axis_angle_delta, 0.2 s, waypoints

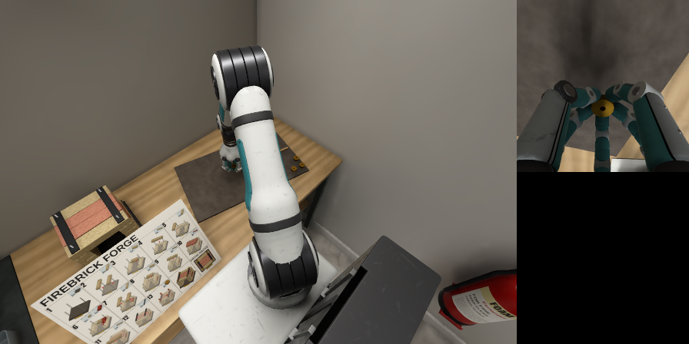R 525 -244 102, 0 0 -100, -64 77 0, 20, tips 0 -18 146, 18 -6 146, 10 15 146, -11 14 146, -18 -6 145. Base. Camera -4 133 900, 43 -43 -80, -70 -71 0

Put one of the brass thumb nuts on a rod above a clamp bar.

position: 2.3 4.9 1.2; rotation: 0.00 0.01 1.00 5.5; gripper: 0.5; thumb: 0.0 1.0 -0.6; index: -1.4 0.5 -0.8; middle: -0.9 -1.3 -0.9; ring: 1.0 -1.1 -0.8; little: 1.4 0.3 -0.7
